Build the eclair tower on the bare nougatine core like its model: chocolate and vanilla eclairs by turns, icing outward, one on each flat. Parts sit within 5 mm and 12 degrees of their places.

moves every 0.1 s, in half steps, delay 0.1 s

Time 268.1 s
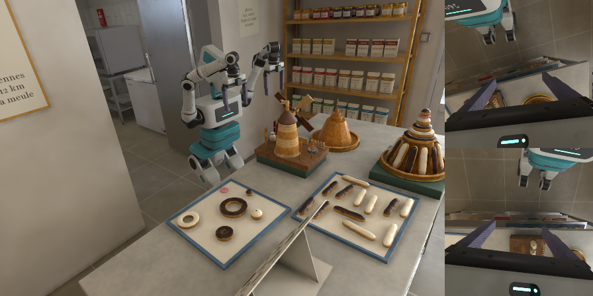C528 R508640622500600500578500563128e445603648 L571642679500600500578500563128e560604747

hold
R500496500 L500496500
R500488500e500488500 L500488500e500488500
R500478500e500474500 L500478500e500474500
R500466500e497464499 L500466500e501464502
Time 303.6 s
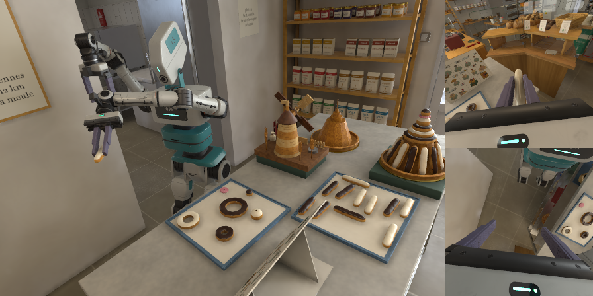C528 R359594557500600500590500457128e355558625 L387612463510547412401500488024e453593537

B499500558
B500500564
R502500499 B500500569
B500500573
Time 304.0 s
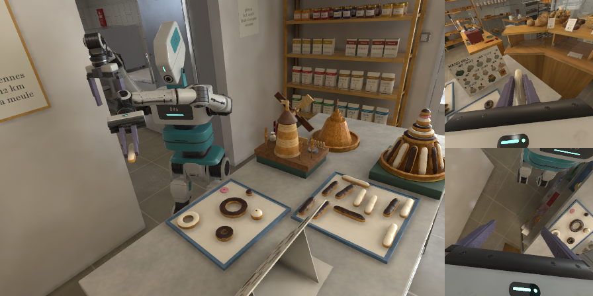C528 R376594543500600500597500475128e359558609 L421612457527547416405500470024e472592542

L503500501 B500500576
B500500579
B500500581
B500500582
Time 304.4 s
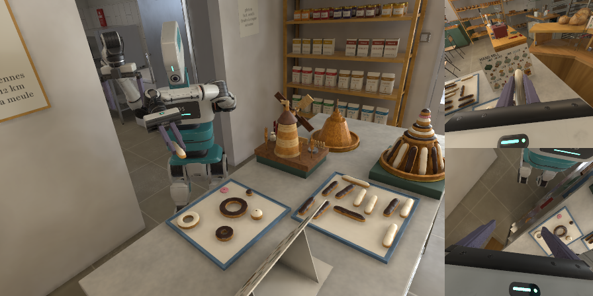C528 R399594531500600500600500498128e367558591 L464612458546547425415500448024e493592553

B500500582
B500500580
B500500578
B500500576
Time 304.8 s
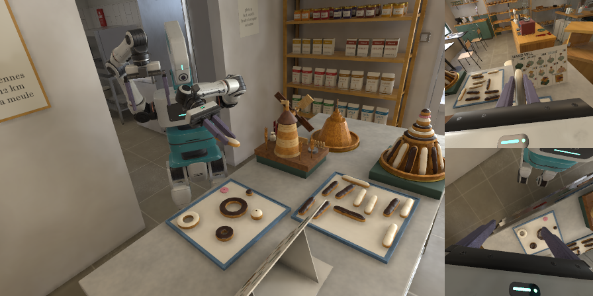C528 R426594525500600500597500523128e380558576 L506612470563547438430500429024e512592569

B500500572
B500500567
B500500562
L497498499 B500500556
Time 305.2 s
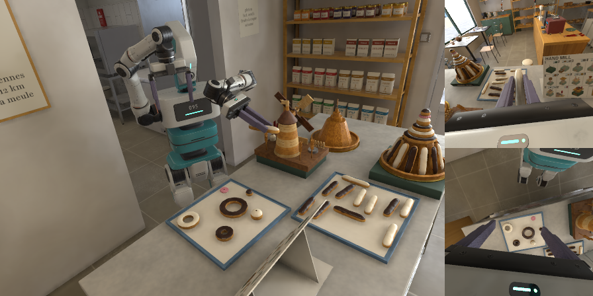C528 R449594525500600500591500542128e393558565 L539612488574547452446500416024e524592586

B500500549
L497500499 B500500541
B500500534
B500500526
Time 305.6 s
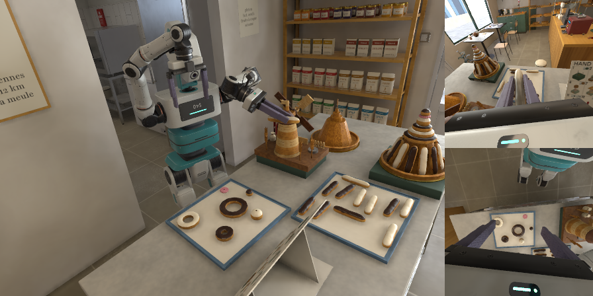C528 R463594528500600500584500554128e403558560 L557612502580547463458500409024e529592597

L497500499 B500500517
R497500499 L496500497 B500500508
hold
R497500499
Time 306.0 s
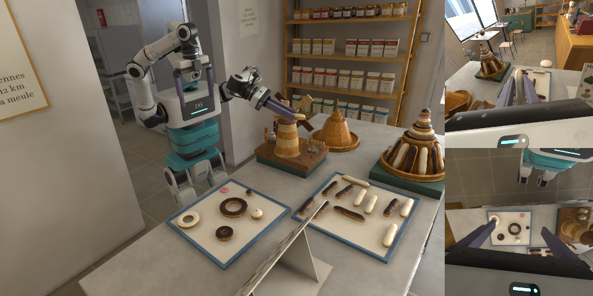C528 R466594529500600500582500557128e405558559 L561612506581547465461500408024e530593600

hold
hold
L515490517502506504500
L530478534504514507500
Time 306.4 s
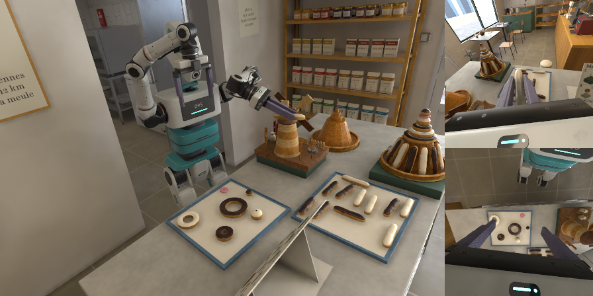C528 R466594528500600500582500557128e405558559 L562612507580548464459500409024e532592602

L549466554506520513500
L560464566507524514500
L567460576510526515500
L571462583513528516500
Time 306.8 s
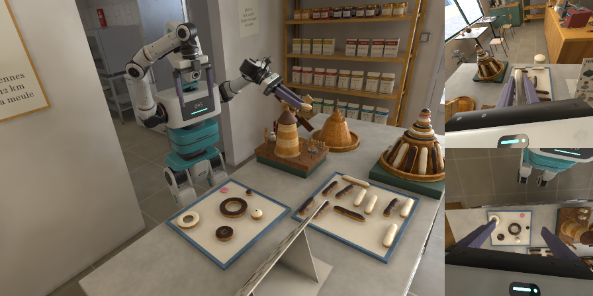C528 R466594529500600500582500557128e405558559 L574604521568557454444500417024e548589620

L573464587513528516500
L574468588513526516500
L574474593513524513500
L574482595513522512500
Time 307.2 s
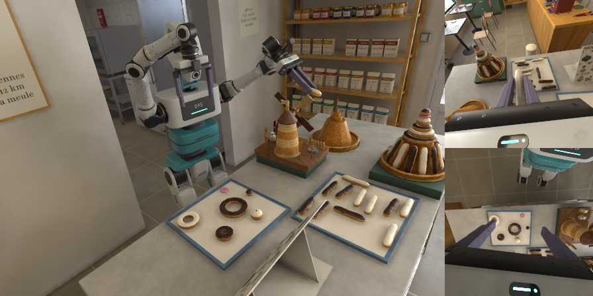C528 R466594529500600500582500557128e405558559 L590597540551569448428500430024e559591639

L574494597514522511500
L572506598515522512500
L565524597517526512500
L558540594519532511500
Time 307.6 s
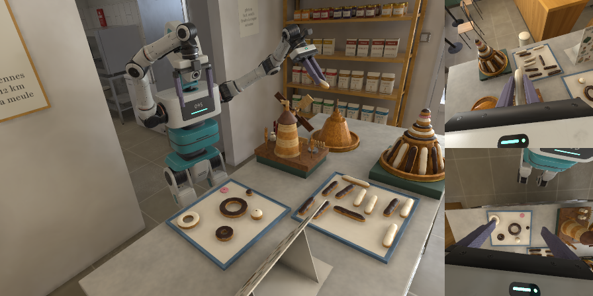C528 R466594529500600500582500557128e405558559 L606598561534578448417499444024e563594650

L549556589521536510500
L539568581522542509500
L530578572523548506500
L522584567525550505500
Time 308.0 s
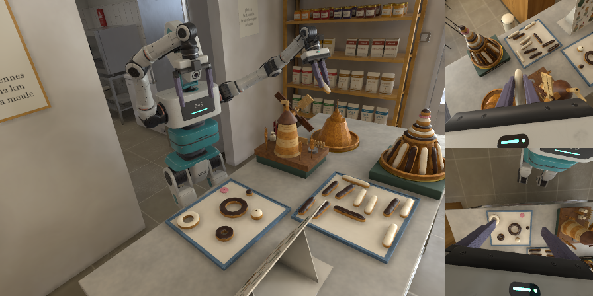C528 R466594529500600500582500557128e405558559 L615612579513588454404500473024e566599654

L517588561526554503500
L512588555527558500500
L508590552528560497500
L507592550527560495500
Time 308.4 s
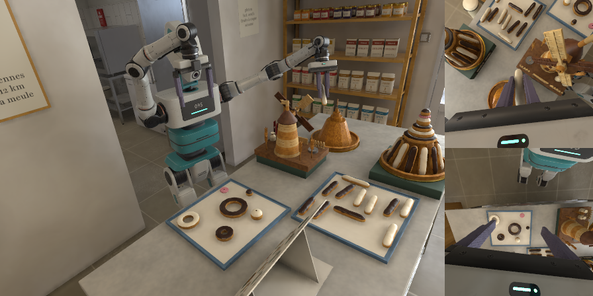C528 R466594529500600500582500557128e405558559 L618632592496595470401500515024e567603650

L509594549525560492500
L508596547524562490500
L509598545522562487500
L510598542520562486500
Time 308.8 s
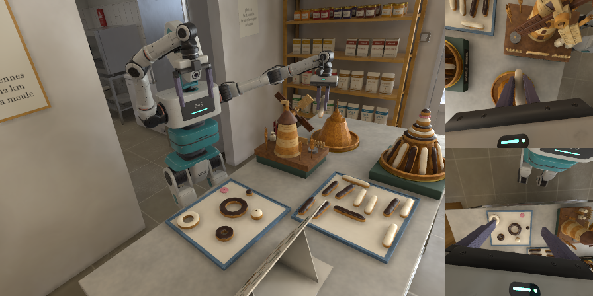C528 R466594529500600500582500557128e405558559 L620653602494599491418500558024e570612654

L513600540519562484500e505536551
L513602536516560483500
L513596529512554483500
L513586527508544485500
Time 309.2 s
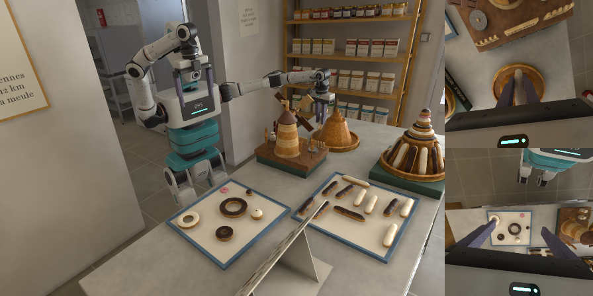C528 R466594529500600500582500557128e405558559 L623675610506600503451500587024e571620664

L513568518504528491500
L513550512502516495500
L507526505
L503508501
